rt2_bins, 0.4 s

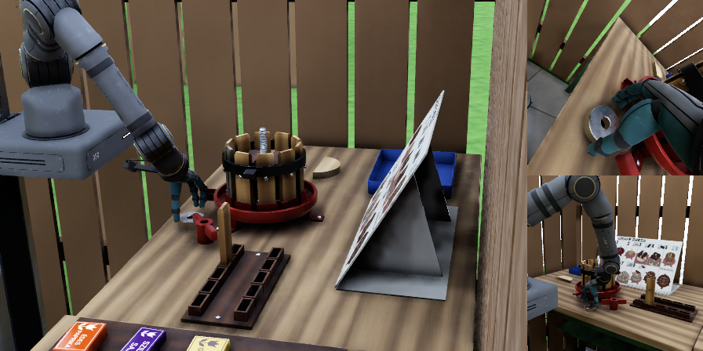R 389 -56 35, 0 2 -100, 25 97 2, 69, tips 13 -1 105, 20 80 106, 5 80 105. Base. Camera 983 -1474 670, -27 90 -35, 96 27 -4

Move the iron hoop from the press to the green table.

0 128 148 188 124 128 150 126 128 139 128 128 115 128 128 120 128 128 128 128
